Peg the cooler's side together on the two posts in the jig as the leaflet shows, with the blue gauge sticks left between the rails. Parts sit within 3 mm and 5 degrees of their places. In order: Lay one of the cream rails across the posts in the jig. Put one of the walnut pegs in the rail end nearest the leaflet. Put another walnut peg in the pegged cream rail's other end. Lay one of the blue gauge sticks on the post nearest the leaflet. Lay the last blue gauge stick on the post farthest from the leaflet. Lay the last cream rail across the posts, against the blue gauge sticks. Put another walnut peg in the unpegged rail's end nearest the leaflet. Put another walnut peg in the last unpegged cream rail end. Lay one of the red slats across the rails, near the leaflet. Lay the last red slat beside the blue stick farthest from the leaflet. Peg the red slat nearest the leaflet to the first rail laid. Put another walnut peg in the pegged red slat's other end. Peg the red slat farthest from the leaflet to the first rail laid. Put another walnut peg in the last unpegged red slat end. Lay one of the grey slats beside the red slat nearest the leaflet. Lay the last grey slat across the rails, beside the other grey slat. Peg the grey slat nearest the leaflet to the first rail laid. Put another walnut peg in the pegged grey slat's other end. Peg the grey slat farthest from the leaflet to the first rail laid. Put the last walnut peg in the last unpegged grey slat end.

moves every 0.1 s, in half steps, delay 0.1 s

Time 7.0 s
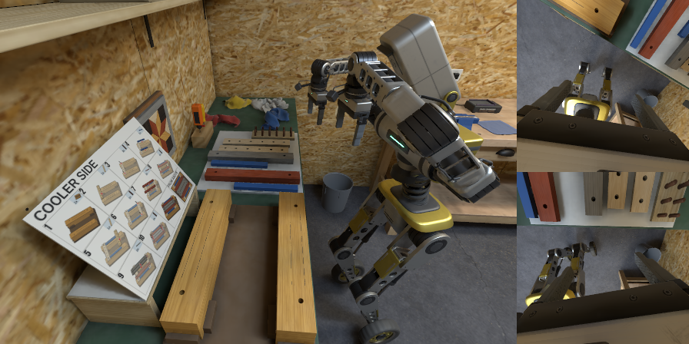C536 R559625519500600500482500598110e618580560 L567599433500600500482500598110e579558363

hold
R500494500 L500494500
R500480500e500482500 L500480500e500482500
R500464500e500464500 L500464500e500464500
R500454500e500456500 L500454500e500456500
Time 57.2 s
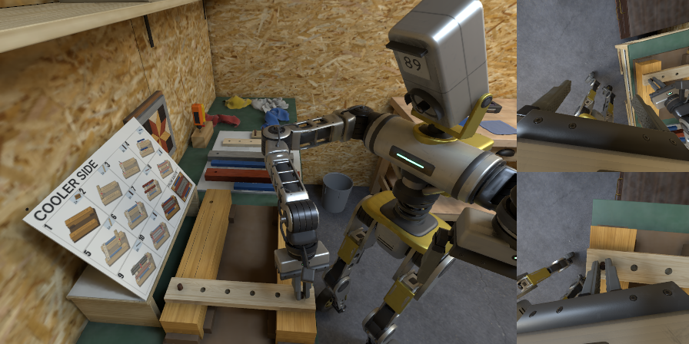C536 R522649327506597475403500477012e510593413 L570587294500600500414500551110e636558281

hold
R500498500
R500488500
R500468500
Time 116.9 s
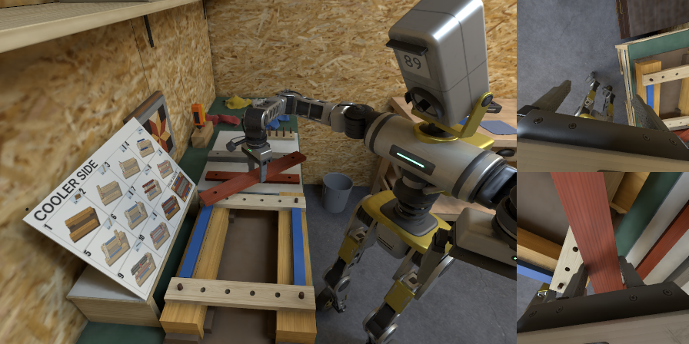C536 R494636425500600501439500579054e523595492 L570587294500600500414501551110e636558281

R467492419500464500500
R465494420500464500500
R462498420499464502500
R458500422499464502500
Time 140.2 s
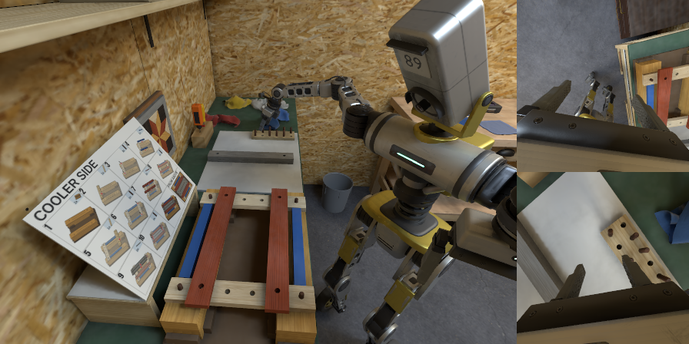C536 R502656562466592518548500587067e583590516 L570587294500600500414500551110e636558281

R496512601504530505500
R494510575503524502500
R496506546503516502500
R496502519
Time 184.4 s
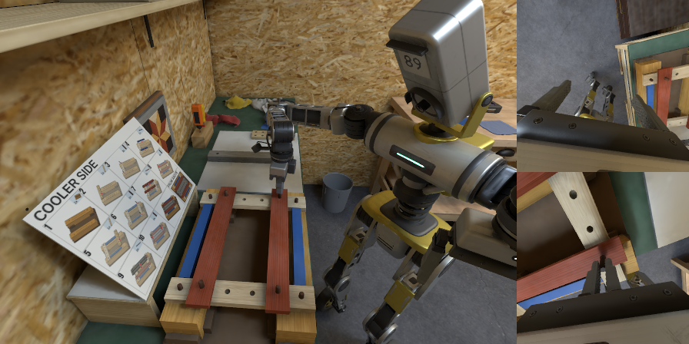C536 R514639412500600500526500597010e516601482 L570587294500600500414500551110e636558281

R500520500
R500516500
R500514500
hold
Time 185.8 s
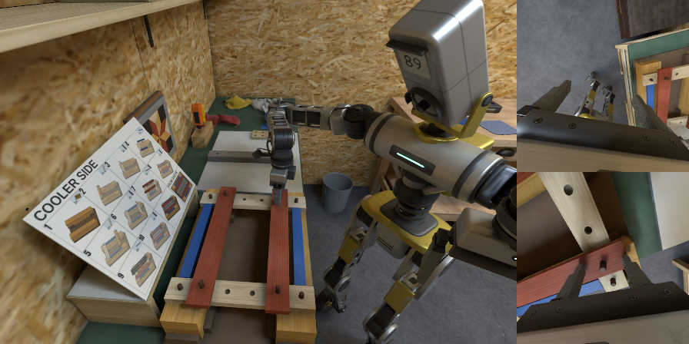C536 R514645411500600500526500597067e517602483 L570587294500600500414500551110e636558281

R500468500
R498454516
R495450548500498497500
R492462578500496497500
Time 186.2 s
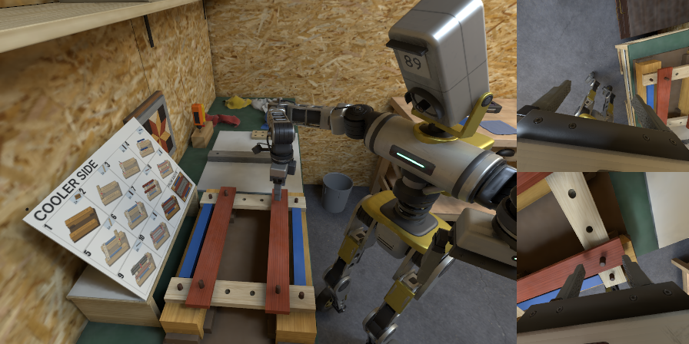C536 R514639413500600500526500597067e517600483 L570587294500600500414500551110e636558281

R491486597499494494500
R490506605499494494500
R489516606499494494500
R490520605501494496500
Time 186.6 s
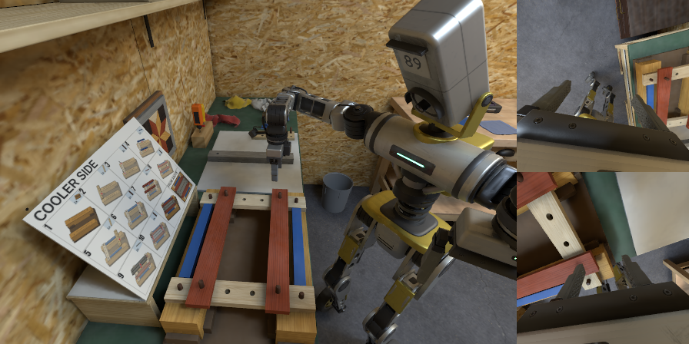C536 R512635432503600499523500597067e532592501 L570587294500600500414500551110e636558281

R490522605501494496500
R489524606499494494500e584464534
R489526606499494494500e572470523
R489528603501494496500e561478518
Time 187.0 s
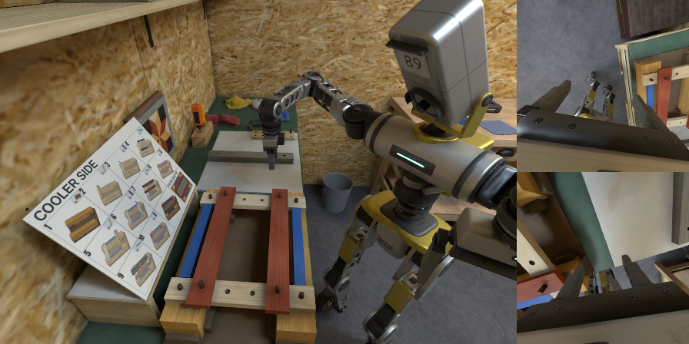C536 R510639452507600499519500598067e552582511 L570587294500600500414500551110e636558281

R489530603501494496500
R489530603501494496500
R492530603501494496500
R490532602501494496500
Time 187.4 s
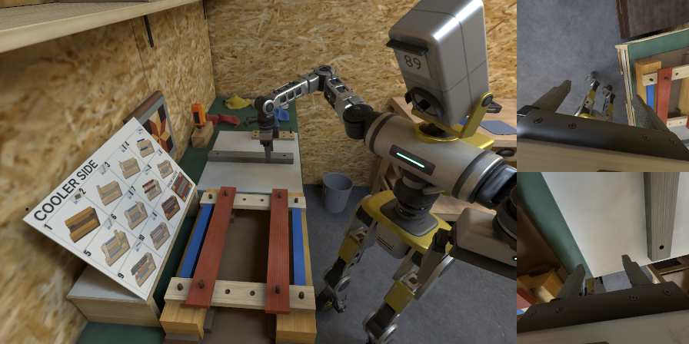C536 R508646478511599498514500599067e563578514 L570587294500600500414500551110e636558281

R489532603501494496500
R489534603501494496500
R491534600501494496500e496514502
R492530586500496497500e492514501
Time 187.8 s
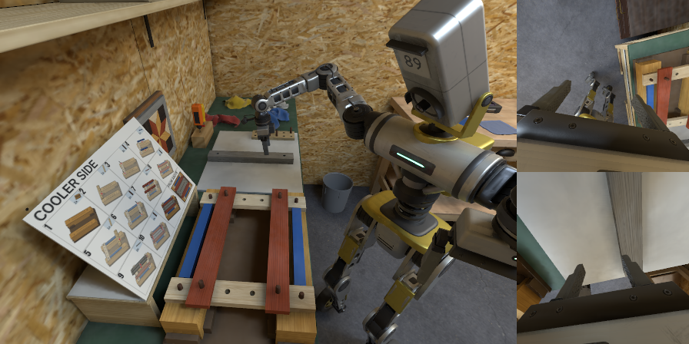C536 R506653500515599498510500600067e565577514 L570587294500600500414500551110e636558281

R492522566500496497500
R495514541
hold
R500500503
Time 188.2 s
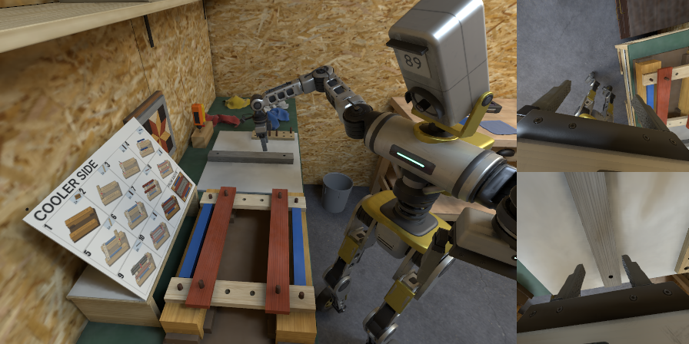C536 R505658515517598498507501600067e563579514 L570587294500600500414500551110e636557281

hold
hold
R474504501501500506500
R446510503502500514500
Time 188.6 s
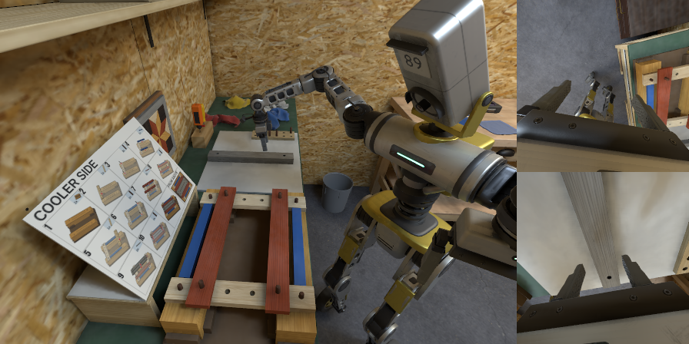C536 R505658515517599499507500600067e563579514 L570587294500600500414500551110e636557281

R420520504502500521500
R411528507502500524500
R436536506501500518500
R472542502
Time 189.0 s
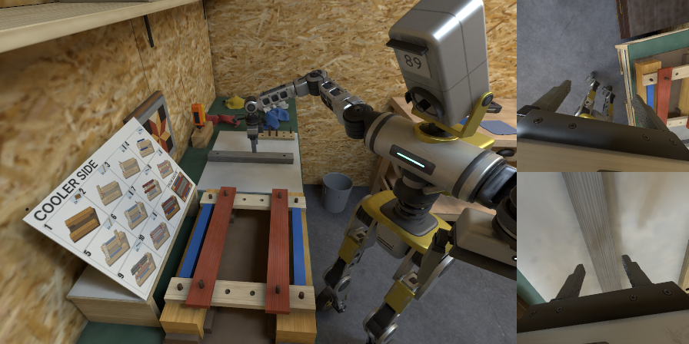C536 R490662516504600500507500600067e555583513 L570587294500600500414500551110e636557281

R493540500
R497534500
R499520502
hold
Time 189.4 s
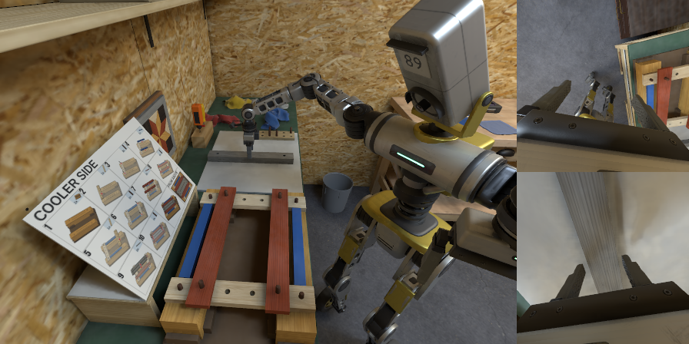C536 R486671517500600500507500600067e551586511 L570587294500600500414500551110e636557281

hold
hold
R500500500500500500473
hold
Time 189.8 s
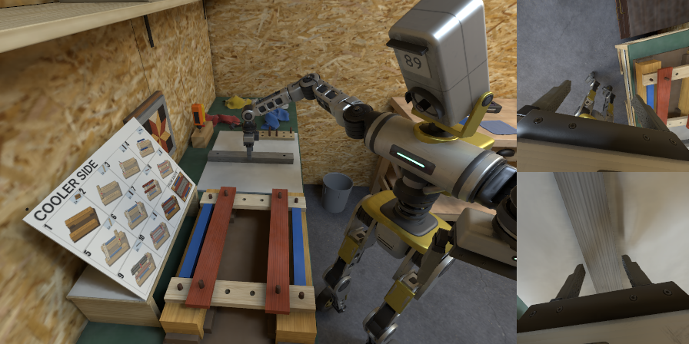C536 R486671517500600500507500600067e551586511 L570587294500600500414500551110e636557281

hold
hold
R501496498
R501478498
R501454498
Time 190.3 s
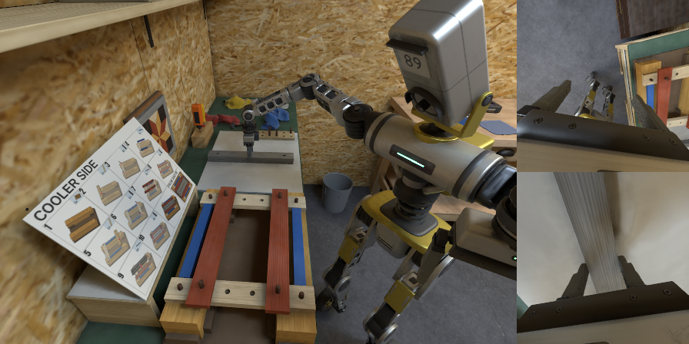C536 R486671517500600500507500600054e551586511 L570587294500600500414500551110e636557281

R503428490499496502500
R506412472500490500500
R513418445500484500500e529490508
R521436421500476500500
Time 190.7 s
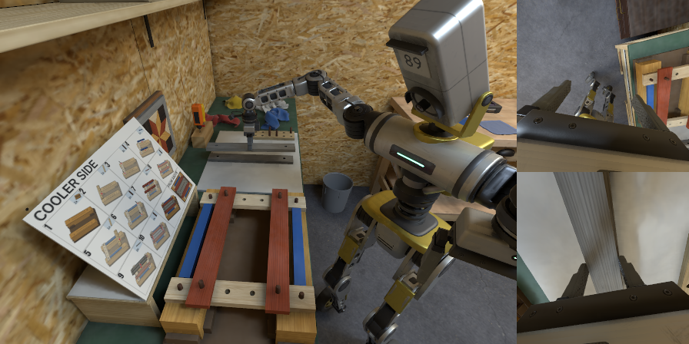C536 R487655512500600500502500600054e556582513 L570587294500600500414501551110e636557281

R521452407500472500500
R522462399500470500500
R520468395498468499500
R518468397498468499500
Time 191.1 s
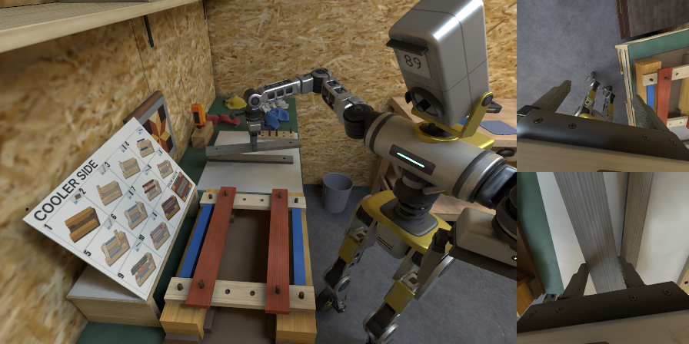C536 R491645492499600501481499598054e560581514 L570587294501600500414501551110e636557281

R515470395498468499500
R514474393498468499500
R511476394500466500500
R506476393500466500500
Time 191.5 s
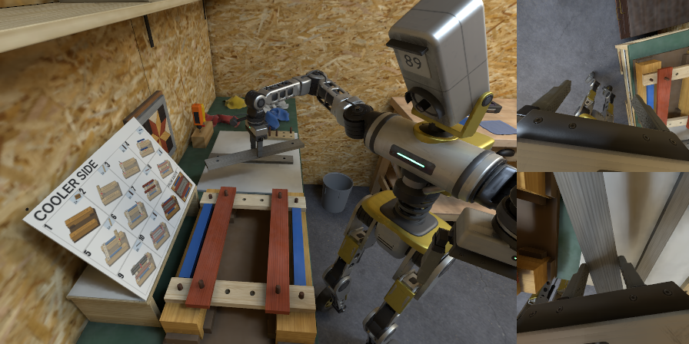C536 R494639472500600500461500592054e554582512 L570587294500600500414501551110e636557281

R504478394498466499500
R502482392498466499500
R499484390500468500500
R496486390500468500500
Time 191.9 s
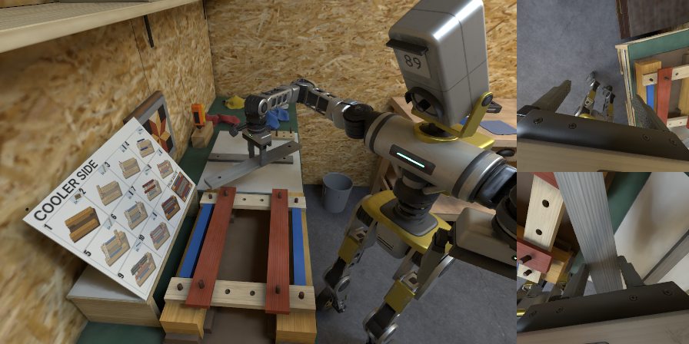C536 R495635449500600500439500579054e539589505 L570587294500600500414501551110e636557281

R492488392500466500500e417528427
R490490391498466499500e424524417
R488492392499466502500e430518409
R485498392499466502500
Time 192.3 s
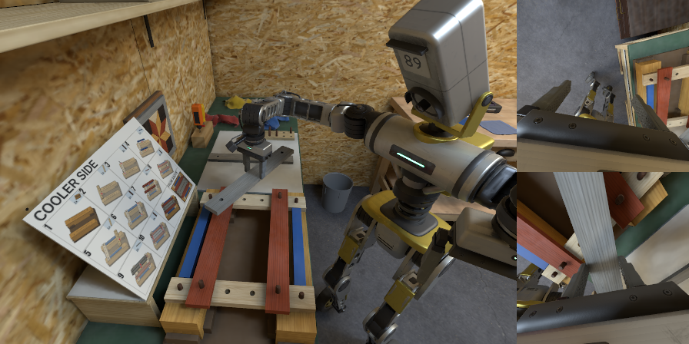C536 R493632422500600500419500559054e521596489 L570587294500600500414500551110e636557281

R479500393499468502500e448506405
R479502393498468499500e457494406
R476504393500466500500e465492405
R472506396499466502500e473484406
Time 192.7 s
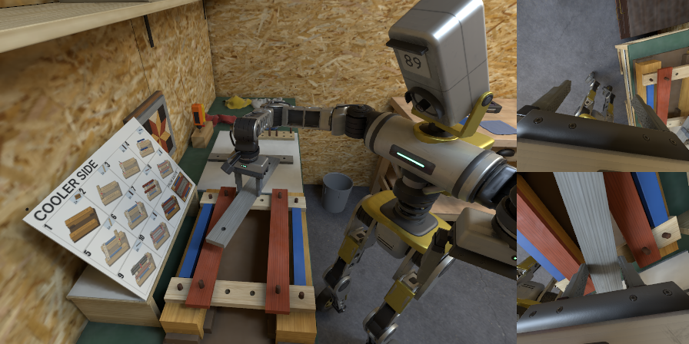C536 R489632399501600500407500536054e509597468 L570587294500600500414501551110e636557281

R470508396499468502500e479480403
R469508403499470502500
R475506419499476502500
R481506444497484500500
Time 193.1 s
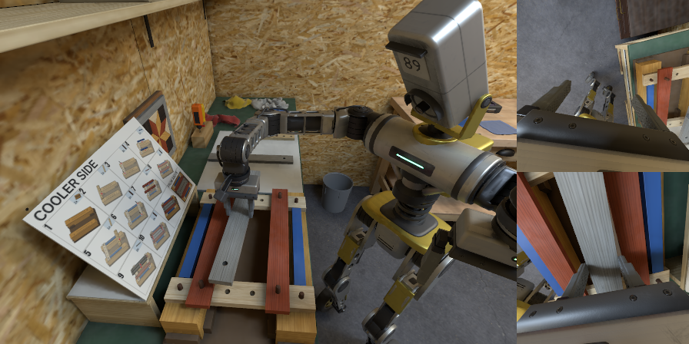C536 R482634378500600501401500513054e504594447 L570587294500600500414500551110e636558281

R490504473497492500500
hold
hold
R499498502500500500500
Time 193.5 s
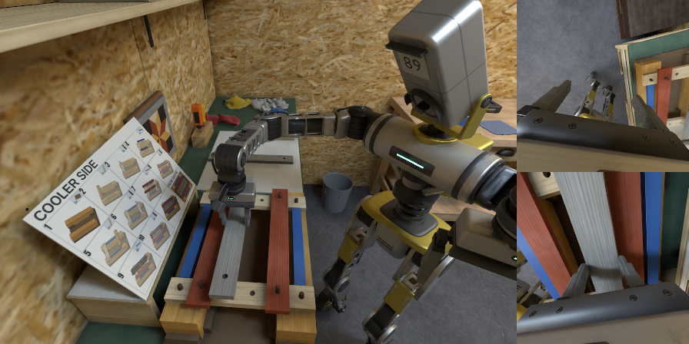C536 R481635372500600500400500508054e504594439 L570587294500600500414500551110e636558281

hold
R500502500
R500518500
R499534502
R499540502
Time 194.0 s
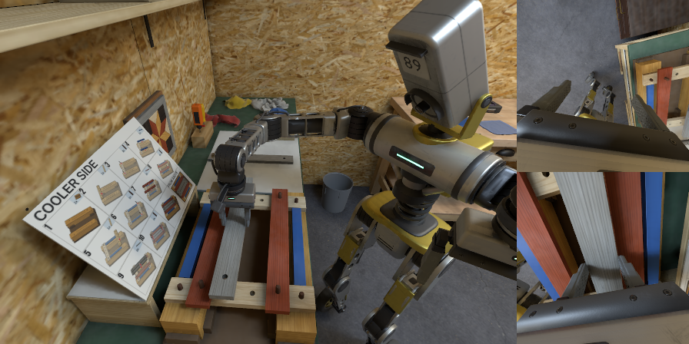C536 R481636372500600500400500508054e504595439 L570587294500600500414500551110e636558281

R500536500
R500530500
R500524500
R500514500
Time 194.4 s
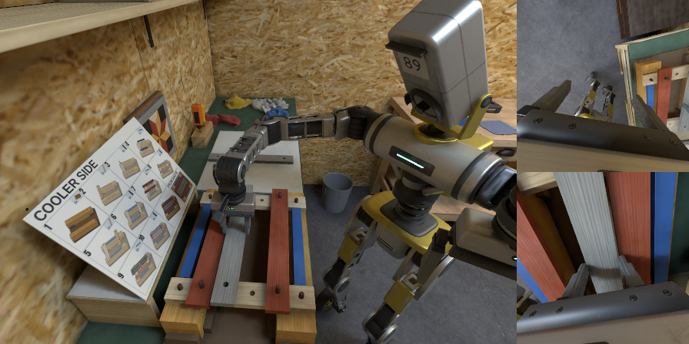C536 R480643372500600500400500508054e504599440 L570587294500600500414500551110e636558281

hold
hold
hold
R500498500500500500513
hold
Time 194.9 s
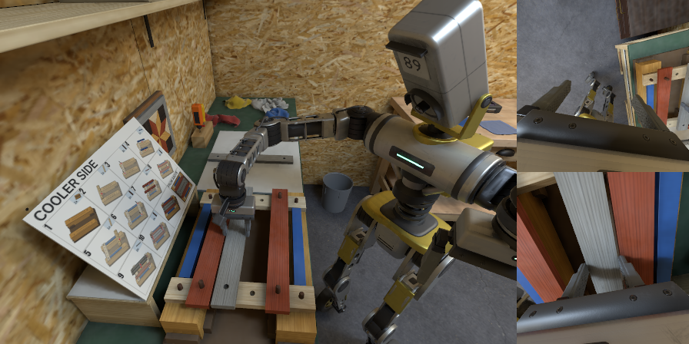C536 R480646372500600500400500508054e504600440 L570587294500600500414500551110e636558281

hold
hold
R500488500
R500468500
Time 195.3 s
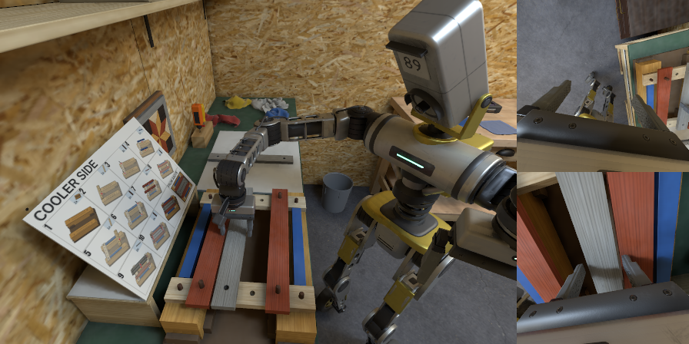C536 R480646372500600500400500508067e504599440 L570587294500600500414500551110e636558281

R503452520500506500500
R508448553503516500500
R513460584503526500500e503482577
R516484603504532498500e511490597
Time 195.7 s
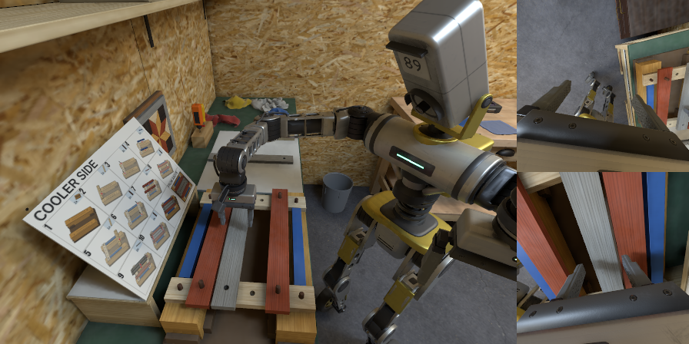C536 R481637377500600500401500513067e504596444 L570587294500600500414500551110e636558281

R517500612504534498500
R519506613504536498500
R519506613505536496500
R519508613505534496500
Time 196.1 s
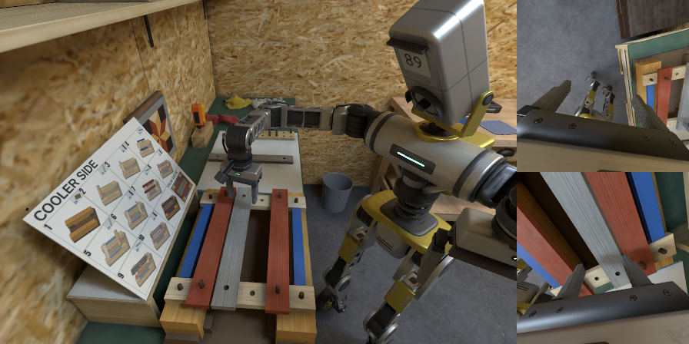C536 R485635400501600502407500537067e508595466 L570587294500600500414500551110e637557281

R517510612505534496500
R517510612504536498500
R517512612502536497500
R518514610504534495500
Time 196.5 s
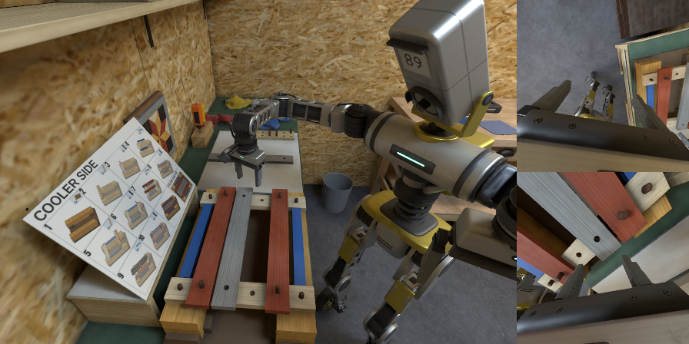C536 R489637425503600505420500560067e518595486 L570587294500600500414500551110e637557281

R518516610504534495500
R518518610504534498500
R517520609504534498500
R518522607502534497500e573484549
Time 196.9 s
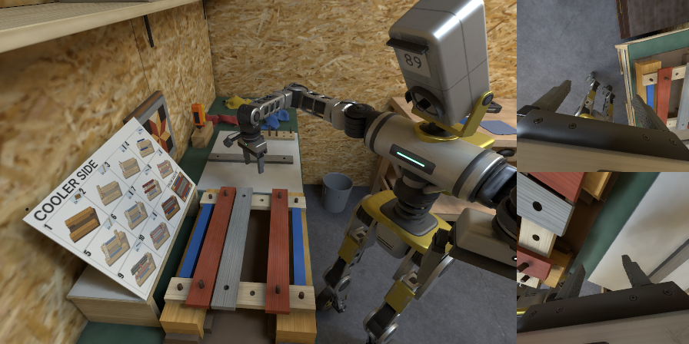C536 R493640449507600505439500579067e534591502 L570587294500600500414500551110e637557281

R518524607501534496500
R518526607501534496500
R518530607504532495500
R516532606502532497500
